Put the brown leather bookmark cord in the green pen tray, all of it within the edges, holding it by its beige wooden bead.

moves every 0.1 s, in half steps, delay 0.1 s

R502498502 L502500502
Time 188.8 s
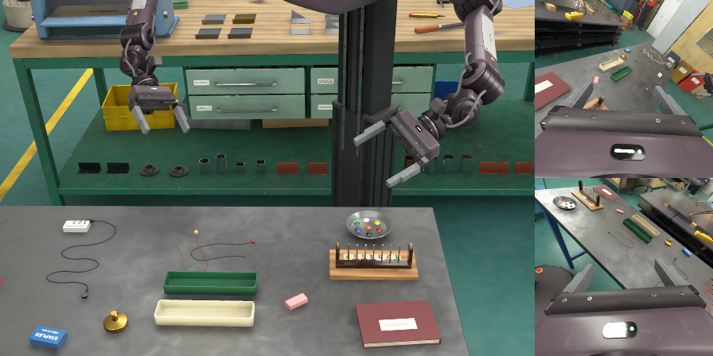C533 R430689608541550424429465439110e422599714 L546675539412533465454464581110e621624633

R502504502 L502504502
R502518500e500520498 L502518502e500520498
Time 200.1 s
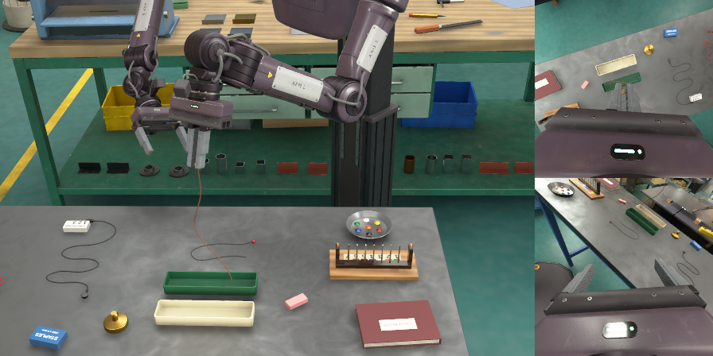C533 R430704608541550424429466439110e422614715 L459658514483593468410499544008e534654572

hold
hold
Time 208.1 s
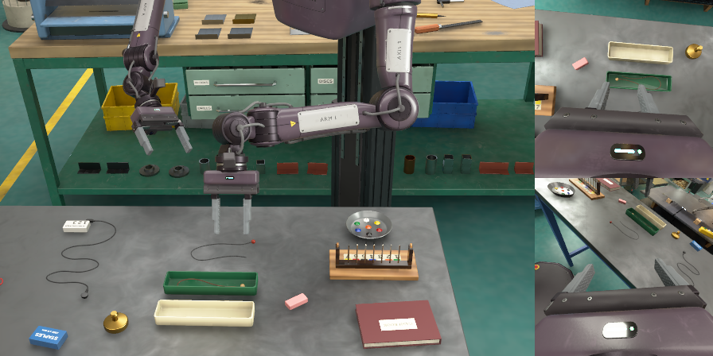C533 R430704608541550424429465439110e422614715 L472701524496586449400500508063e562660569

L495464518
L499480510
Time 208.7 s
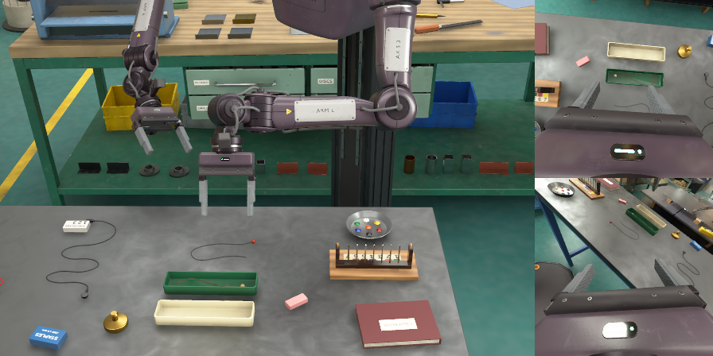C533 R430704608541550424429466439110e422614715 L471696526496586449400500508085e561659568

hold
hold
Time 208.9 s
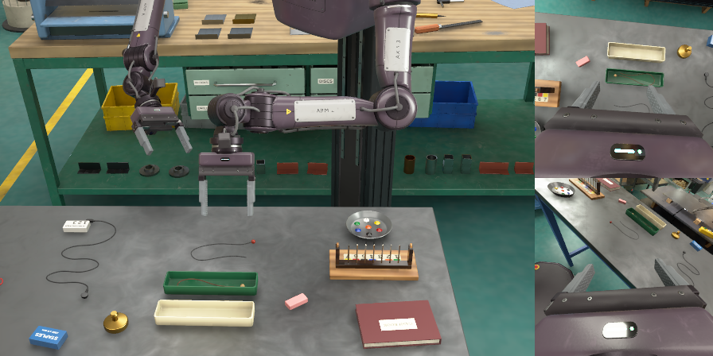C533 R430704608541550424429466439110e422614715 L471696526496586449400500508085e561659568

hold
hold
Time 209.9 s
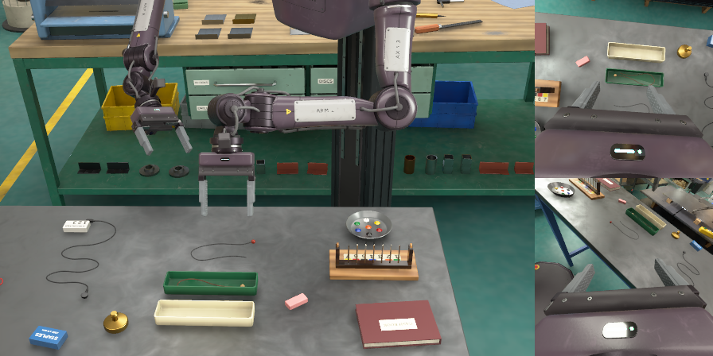C533 R430704608541550424429466439110e422614715 L471696526496586449400500508085e561659568

hold
hold
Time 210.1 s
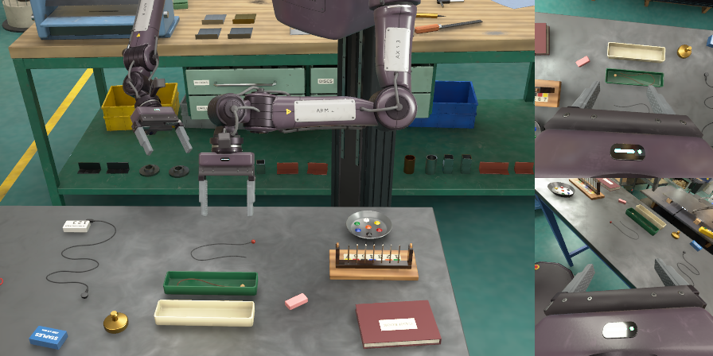C533 R430704608541550424429466439110e422614715 L471696526496586449400500508085e561659568

hold
hold
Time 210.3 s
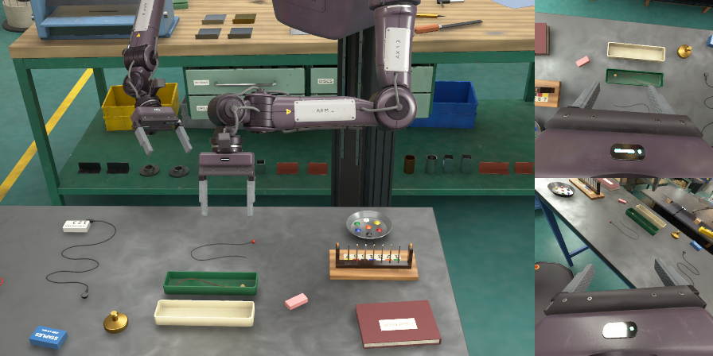C533 R430704608541550424429466439110e422614715 L471696526496586449400500508085e561659568

done
